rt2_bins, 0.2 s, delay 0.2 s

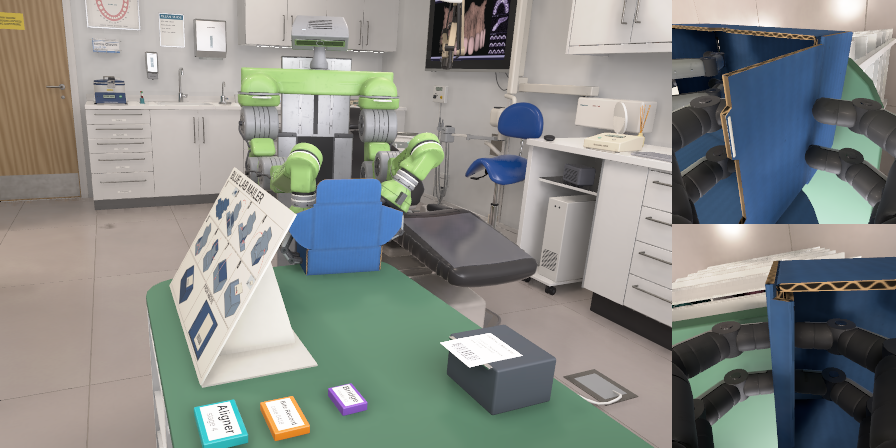R 614 -80 756, 1 0 -100, -14 99 0, 5, tips 19 -10 128, 18 11 127, -18 11 128, -18 -10 128. L 591 88 826, 8 -56 -83, -11 82 -56, 32, tips 18 25 129, 18 -23 129, -18 -21 128, -18 23 129. Base. Camera 1883 -156 1216, -96 12 -27, 11 99 3

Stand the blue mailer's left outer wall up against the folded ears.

0 128 128 128 128 128 128 255 128 128 128 128 128 128 128 128 128 128 128 128 128 128 127 130 128 128 218 128 126 127 128 130 127 128 131 127 128 126 128 128 128 128
